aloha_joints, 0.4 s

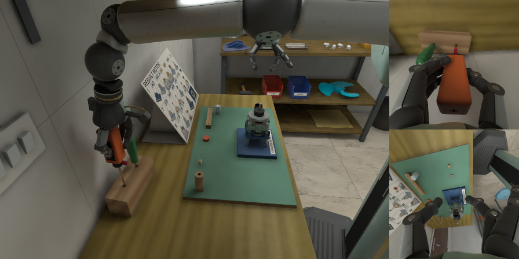R joints 111 47 -110 118 -63 19 -26, 463 -136 1079, -5 30 -95, -99 -17 0, 45, tips 0 -33 145, 23 102 129, 0 30 147, -23 102 129. L joints 102 30 -134 30 -66 36 16, 719 501 1064, 18 1 -98, -14 99 -2, 36, tips 0 29 144, 23 -15 145, 0 -24 146, -23 -23 145. Torso joints 824. Base. Camera 310 858 1459, 36 -73 -58, -91 -41 -4
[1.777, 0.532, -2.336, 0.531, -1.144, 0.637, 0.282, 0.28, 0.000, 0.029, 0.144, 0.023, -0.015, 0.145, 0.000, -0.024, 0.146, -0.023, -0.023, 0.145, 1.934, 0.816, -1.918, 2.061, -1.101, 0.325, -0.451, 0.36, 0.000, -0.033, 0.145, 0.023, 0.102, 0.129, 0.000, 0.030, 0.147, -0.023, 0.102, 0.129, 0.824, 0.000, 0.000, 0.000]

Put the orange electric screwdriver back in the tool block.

[1.770, 0.535, -2.329, 0.534, -1.139, 0.628, 0.285, 0.17, 0.000, 0.001, 0.134, 0.023, -0.009, 0.143, 0.000, -0.002, 0.137, -0.023, -0.007, 0.140, 1.934, 0.816, -1.918, 2.061, -1.101, 0.325, -0.451, 0.36, 0.000, -0.032, 0.145, 0.023, 0.101, 0.130, 0.000, 0.030, 0.147, -0.023, 0.101, 0.130, 0.824, 0.000, 0.000, 0.000]
